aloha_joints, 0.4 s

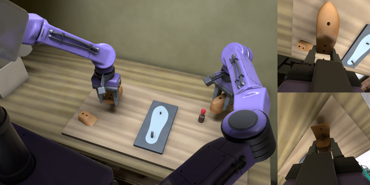R joints 113 33 53 57 -31 -99 81, 640 -333 109, 0 0 -100, -57 -82 0, 44. L joints 152 -5 24 103 6 -57 59, 472 61 108, 1 0 -100, 24 -97 1, 49. Torso joints 653. Base. Camera -47 -323 755, 65 32 -69, 43 -90 -1
[2.650, -0.090, 0.426, 1.799, 0.110, -0.987, 1.023, 0.52, 1.974, 0.578, 0.930, 0.997, -0.547, -1.726, 1.406, 0.47, 0.653, 0.000, 0.000, 0.000]

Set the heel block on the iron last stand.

[2.714, -0.025, 0.492, 1.819, 0.077, -1.086, 0.973, 0.41, 2.171, 0.699, 0.950, 1.500, -0.598, -1.705, 1.457, 0.36, 0.652, 0.000, 0.000, 0.000]
